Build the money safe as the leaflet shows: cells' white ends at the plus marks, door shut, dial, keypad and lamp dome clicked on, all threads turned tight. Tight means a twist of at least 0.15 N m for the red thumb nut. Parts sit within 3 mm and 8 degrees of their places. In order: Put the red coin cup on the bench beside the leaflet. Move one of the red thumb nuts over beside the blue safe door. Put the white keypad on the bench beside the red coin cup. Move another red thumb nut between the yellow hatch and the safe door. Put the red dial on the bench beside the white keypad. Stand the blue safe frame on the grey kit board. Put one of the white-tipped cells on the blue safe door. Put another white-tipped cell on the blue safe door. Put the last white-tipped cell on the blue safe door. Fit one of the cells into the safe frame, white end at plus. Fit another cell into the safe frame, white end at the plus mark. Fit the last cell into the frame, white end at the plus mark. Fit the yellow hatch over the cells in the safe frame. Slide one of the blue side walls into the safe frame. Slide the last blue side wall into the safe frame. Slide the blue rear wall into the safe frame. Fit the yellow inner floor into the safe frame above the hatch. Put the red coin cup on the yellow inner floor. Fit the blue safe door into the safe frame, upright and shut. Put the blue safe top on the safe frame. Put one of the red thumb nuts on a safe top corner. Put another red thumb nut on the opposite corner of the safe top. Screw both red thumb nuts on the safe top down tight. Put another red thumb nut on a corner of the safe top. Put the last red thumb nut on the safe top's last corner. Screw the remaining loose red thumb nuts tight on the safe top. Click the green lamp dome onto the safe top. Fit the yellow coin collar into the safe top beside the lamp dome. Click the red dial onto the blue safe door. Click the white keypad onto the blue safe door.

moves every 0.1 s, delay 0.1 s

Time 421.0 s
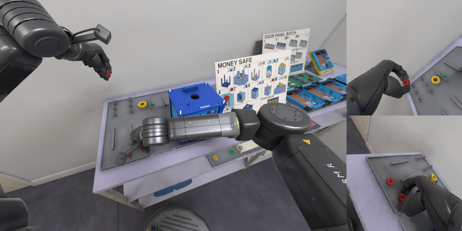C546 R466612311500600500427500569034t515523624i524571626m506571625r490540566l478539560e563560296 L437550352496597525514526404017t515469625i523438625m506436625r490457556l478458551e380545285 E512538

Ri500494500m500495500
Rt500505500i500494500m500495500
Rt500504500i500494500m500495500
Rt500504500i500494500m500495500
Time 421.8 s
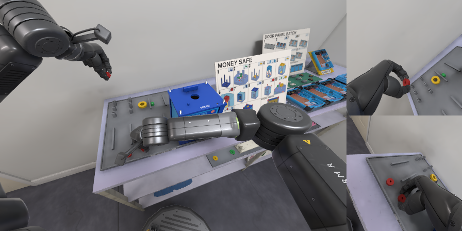C546 R466612311500600500427500569019t515528625i524562626m506562625r490540566l478539560e563560296 L437550353496597525514526404017t515469625i523438625m506436625r490457556l478458551e380545285 E512538

Rt501512497
Rr500500497l501500497 Li500504500
R501498499r500500497l501500497
R501496499i499492498r500500497
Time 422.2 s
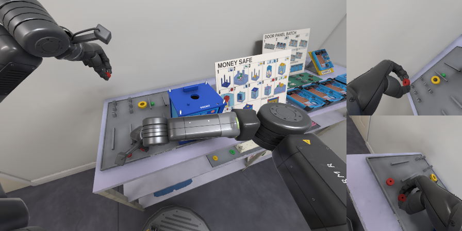C546 R466612311500600500427500569017t515530624i524562626m506562625r490540563l479539556e563560296 L437550352496597525514526404017t515469625i524438626m506436625r490457556l478458551e380545285 E512538

R501493500
R500486499r500500497l500500498
R500479499
R500474498
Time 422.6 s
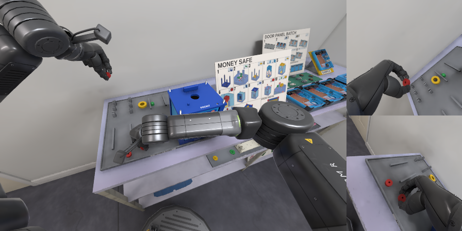C546 R466609311500600500427500569017t515530624i525562626m506562625r490540559l479539554e563559296 L437550352496597525514526404017t515469625i524438626m506436625r490457556l478458551e380545285 E512538

R501473499t502511497m500496498r500501498l500501498
R501480499
R501488499
R501495499r499501499l500501499
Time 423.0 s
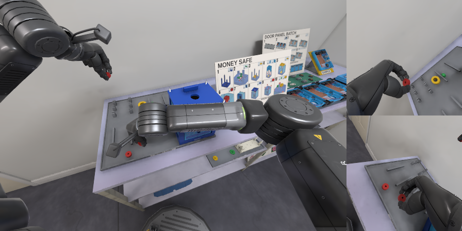C546 R466600311500600500427500569017t515530624i525562626m506562625r491540557l479540552e563554296 L437550353496597525514526404017t515469625i524438626m506436625r490457556l478458551e380545285 E512538

Rt502512497m500496499
Rr499502499
Ri498492498l500501500
Ri498491497m500495498
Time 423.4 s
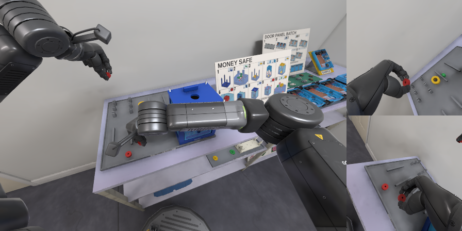C546 R466600311500600500427500569017t515530624i525562626m506562625r490542556l478541551e563554296 L437550353496597525514526404017t515469625i524438626m506436625r490457556l478458551e380545285 E512538

R504485500500498500500t502513497r500501500
R509461501500496500500i498491497
R514440503500494500500t502514496e513467497
R516433503500493500500e513464495
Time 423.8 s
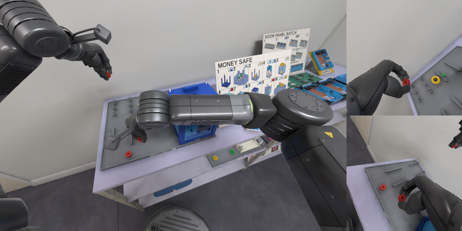C546 R468591312500600500425500566017t515530625i524561626m506561625r490543556l478542551e565551296 L437550352496597525514526404017t515469625i524438626m506436625r490457556l478458551e380545285 E512538

R518433503499492500500t503515496
R518435502499491500500
R522442504499490499500
R529450506500487499500
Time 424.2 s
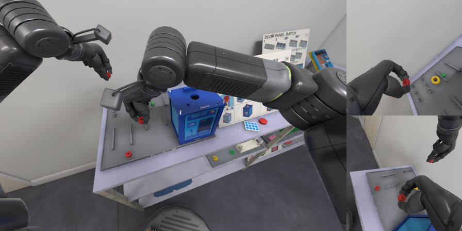C546 R474566313500600499418501557017t515530625i524562626m506561625r490543556l478542551e570538294 L437550353496597525514526404017t515469625i524438626m506436625r490457556l478458551e379545285 E512538

R540462508499482500500 L514499498498495500500
R551476510499477500500 L539500497494487500500
R561488513498473500500 L561501496491481501500t502488497i499505498m499507497e555472552
R567495515498470499500 L569501496490479502500t502487496m499508497e565457547
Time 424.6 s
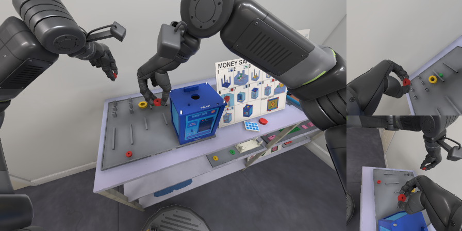C546 R491552317501600499406502535017t516530625i524562626m506561625r490543556l478542551e579537292 L446551352495598520524521405017t515469625i524438626m506436625r490457556l478458551e385544292 E512538

R568498515498469499500 L568500495490478502500t502485496i499506498e570443532
R566498513499469499500 L565499494490477501500t501485495i499506498m500508497e574439520
R564500512499469499500 L563500494491477501500e577445511
R566500513499468499500e509499496 L564501495491478501500t500486496e583454505
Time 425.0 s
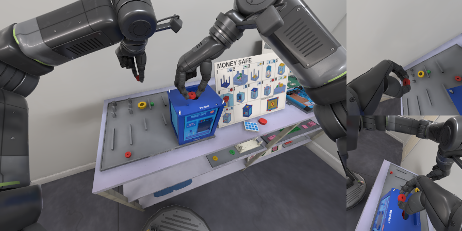C546 R516552323502600497400502495017t516530625i524562626m506561625r490543556l478542551e588543288 L471552350489599504551509414016t516468625i524439626m506437625r490457556l478458551e411524306 E512538

R562502513499471499500e509488494 L560503496491480501500e579468501
R554506511499475499500e508483493 L551507496493483501500e567483499
R536511507499483498500e506486494 L534511497495489500500e546493499
R517514503e504494496 L516515498e524495497
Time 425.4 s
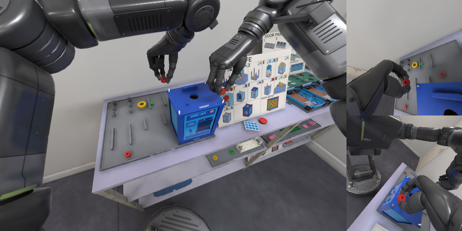C546 R538553327503600497409502459017t516530625i524562626m506561625r490543556l478542551e592541286 L493554348488599490571502430016t516469625i524439626m506437625r490457556l478458551e440510306 E512538

R504512501e503501498 L503513499e508495497
R499508500e501503500 L498508499t500488496i499505498m500507497e502495497
Lt500490497i499504499m500506498e501497498
R499501499 L499500499500500500500t500489497
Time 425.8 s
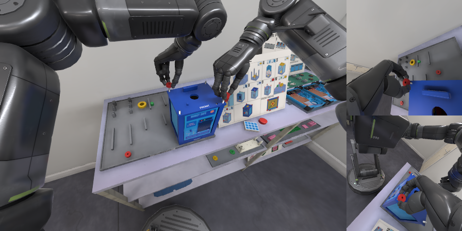C546 R541558328505600497411503455017t516530625i524562626m506561625r490543556l478542551e594540284 L495558348489599488573500431016t516469625i524439626m506437625r490457556l478458551e446508305 E512538

R499500499500500500500
hold
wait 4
R498499499t501514496 L498500499
hold
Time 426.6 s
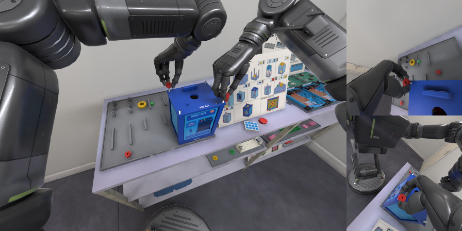C546 R541558328505600497411503455017t516530625i524562626m506561625r490543556l478542551e594540284 L495558348488599488573500431016t516469625i524438626m506436625r490457556l478458551e446507305 E512538

hold
hold
Lt499489497
hold
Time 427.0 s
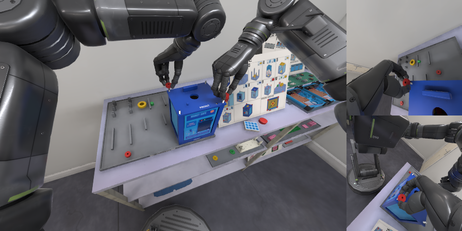C546 R541558328505600497411503455017t515530625i524562626m506561625r490543556l478542551e594540285 L495559348488599488573500431016t516469625i524438626m506436625r490457556l478458551e446507305 E512538

R499500498
R499501498
R499502498500500501500
hold
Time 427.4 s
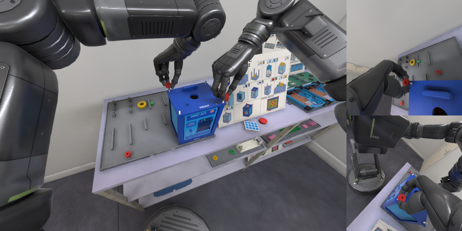C546 R540558328505600497411503455017t515530625i524562626m506561625r490543556l478542551e594540285 L495559348488599488573500431016t515469625i524438626m506436625r490457556l478458551e446507305 E512538

hold
hold
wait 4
R500500498 L499501499501500499500e500498499
R500501498500499500500 L499502499502499498500e499496497
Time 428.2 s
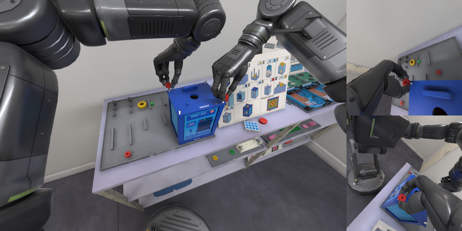C546 R540559328504600497411502455017t515530625i524562626m506561625r490543556l478542551e594541284 L495559348488599488573500431016t515469625i524438626m506436625r490457556l478458551e446507305 E512538

L499502499e501494496
R499501499 L499501499e502496497
R499501499 L500501499e502498499
R500503499 L500502499
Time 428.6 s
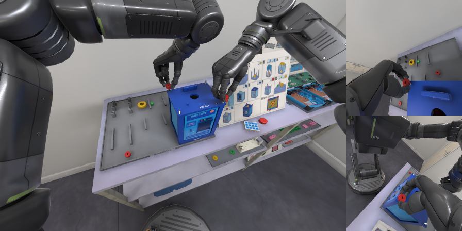C546 R540559328504600497411502454017t515530625i524562626m506561625r490543556l478542551e595541284 L495560348490599490573500432016t515469625i524438626m506436625r490457556l478458551e446505303 E512538

R500502499 L500502499
R500502499 L499503499
R499501499
hold
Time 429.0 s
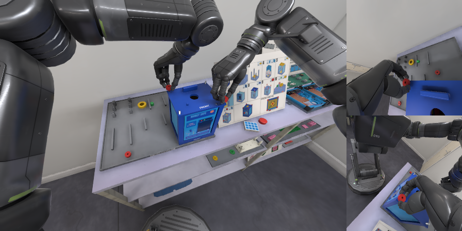C546 R541561328504600497411502454017t515530625i524562626m506561625r490543556l478542551e595542284 L495561348490599489573500432016t515469625i524438626m506436625r490457556l478458551e446506304 E512538

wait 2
R500500499 L500500499
R500501499 L500502500
R500502499t503514496m499496499 L500503500
R500502499500504500500 L500502499500504500500
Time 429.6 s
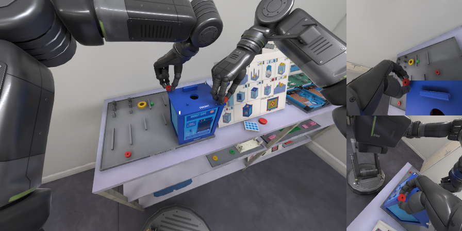C546 R541562328504600497411502454017t515530625i524562626m506561625r490543556l478542551e595543284 L495562348490599490573500432016t515469625i524438626m506436625r490457556l478458551e446506304 E512538

R500501499501525500500 L500501498501525500500
R500501499501548500500e539502474 L500500497501548500500e460496495
R501500499501562500500 L500500495501562501500
R501500499501565501500 L499500495501565501500t501487496i500505498m500507497
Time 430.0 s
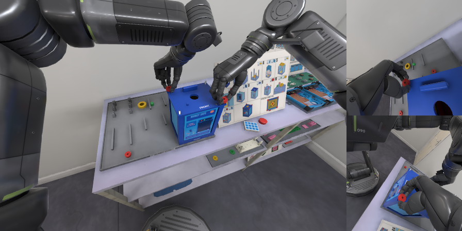C546 R541562328503600496402503483017t515530625i524562626m506561625r490543556l478542551e602544280 L495563348487599493550501413016t515469625i523439626m506437625r490457556l478458551e439506303 E512538

R500500499502563501500e533489466 L498500495501563500500t501486496i499506498m500508497e439518495
R500500498502560501500 L498500496501560500500e442525495
R500500498502557501500 L498500496501557500500e450528495
R500500498502554501500 L497500496501554500500e457531496
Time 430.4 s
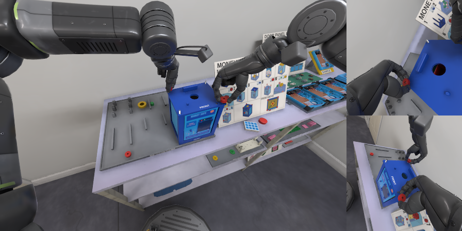C546 R541562328500600497422502562016t515530624i524562626m506561625r490543556l478542551e615539267 L495562347486599506469502405016t515468625i524439626m506436625r490457556l478458551e416511302 E512538

R499500498501553501500 L496500497501553499500e464532497
R499500498501552501500 L496500497501552499500e475535502
R499500498501551500500 L497500498501551499500e486546511
R499501498501552500500 L497500499501553500500e500557520
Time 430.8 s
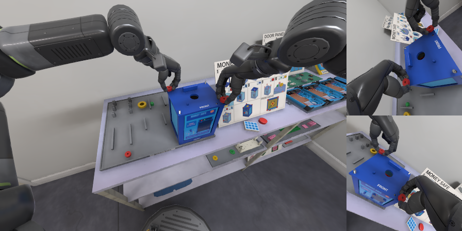C546 R541562328497600499481500598016t515530624i524562626m506561625r490543556l478542551e614530265 L494562347494599515414503449016t515468624i524438626m506436625r490457556l478458551e403523301 E512538

R499500498501555500500 L496500500500555500500e515557525
R499501498500558500500e455469523 L496500500500558500500e526543524
R498501498500561499500e443453515 L496500501500562500500
R499500498500556499500t502508498i499494498m500497499e442448505 L497500500501556500500t500492498i499504499m500506498
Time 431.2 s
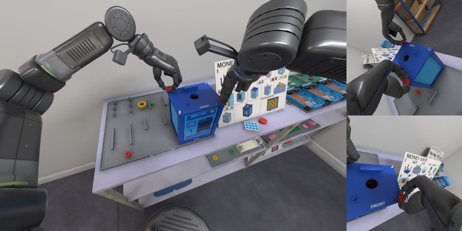C546 R541562328496600503551499586016t515530624i524562626m506561625r490543556l478542551e602520272 L494563347506598517402502518016t515468624i524438626m506436625r490457556l478458551e406542309 E512538

R499500498501535499500t500501500i500499500m500499500e459461498 L498499500501535500500t500499500i500501500m500501500
Rt500499500i500501500m500501500 Lt500501500i500499500m500499500
R500500498t501499500i500502500m500502500 Lt500502500i500498500m500499500
Rt501498500i500502500m500502500 Lt500502500i500498500m500499500
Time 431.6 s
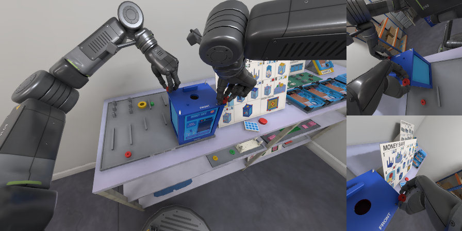C546 R541562328499600505587498550019t514529625i525563626m506562626r490543556l478542551e587505272 L493563347514598512424503565018t515469625i524437626m506434626r490457556l478458551e417544314 E512538

Rt501497500i500502500m500502500 Lt500503500i500497500m500498500
Rt500496500i500504500m500504500 Lt500504500i500497500m500496500
Rt500498500i499504500r500499502l500499501 Lm500497499
Rl501498503 Li500498500r500501501l500501501
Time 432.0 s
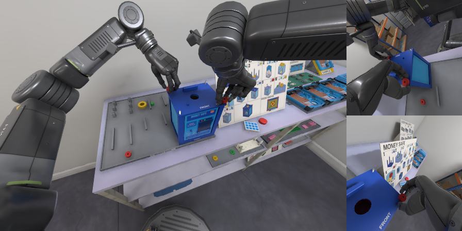C546 R541563328499600505586498550025t515526625i525566626m506565626r490543556l478542551e587505272 L493563347513598512424502565024t515472625i524434626m506432626r490457556l478458551e417544314 E512538

Rt500501500i499500500r500498506l501498506 Lm500502500r500501504l500500503
R500499499499496499500i500499499m501500500r500499504e499495496 L501499499498495501500l500501504
R500499499498485498500 L502499500495484503500i500500499r500501507l501502506
R500498499498474498500r500500502l500500502e515498489 L503499501491474505500l501502504
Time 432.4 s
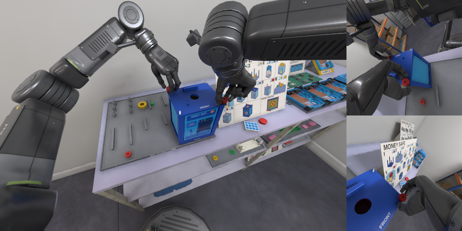C546 R541563327499600504586498552027t515526625i524568626m506568626r490541561l479540556e587505272 L493563347513598512422502563027t515474625i524432626m506432625r490458559l478458554e417544313 E512538

R501498499498468498500r500500502l500500502 L504499501490469506500r500501504l501500502
R501498500498463498500r500500502e530514491 L504499501490463505500l501500501
R501500500498453499500r500500502 L502499500494453502500r500500501
R501499499499444499500r500500502l501500501 L501499500497444500500r500500501e467486482
